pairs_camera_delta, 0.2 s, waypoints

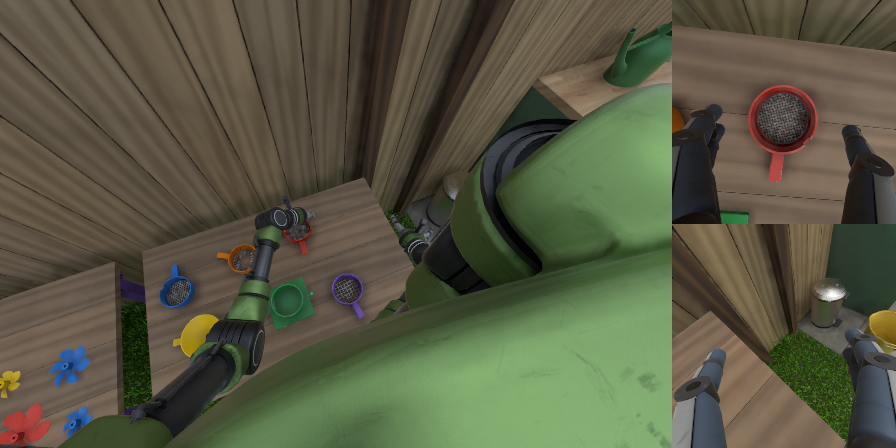R 283 3 960, 25 -42 87, 92 38 -8, 126, tips 0 -75 146, 12 74 147, -12 74 147. L -158 -8 989, -15 10 98, 92 -35 17, 126, tips 0 75 145, 12 -74 147, -12 -74 147. Base. Camera 987, 0 -44 -90

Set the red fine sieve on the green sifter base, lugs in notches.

R: position x=+0 y=+0 z=+0 rotation rx=+0.1 ry=+0.0 rz=+0.0 | L: position x=-1 y=+10 z=+21 rotation rx=+0.4 ry=+0.0 rz=+0.0
